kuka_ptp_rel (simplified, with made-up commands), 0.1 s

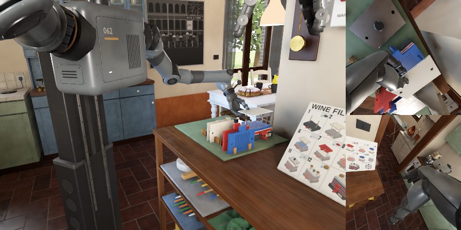R joints 70 65 -32 103 -112 96 -135, 554 -145 522, 0 0 -100, 100 0 0, 96, tips 17 -13 122, 29 106 123, 6 107 125, -18 107 121. L joints -7 49 30 63 89 -78 93, 429 640 152, 79 -60 -15, 7 -15 99, 0, tips 17 -40 123, 24 -54 124, 6 -54 124, -13 -53 120. Torso joints 854. Base. Camera 569 -582 499, -42 86 -30, 90 43 -3

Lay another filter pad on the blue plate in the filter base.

L: PTP_REL {A1 0.36, A2 -0.12, A3 -0.22, A4 -0.67, A5 -0.11, A6 0.16, A7 -0.48}
L: GRIP(0.4)
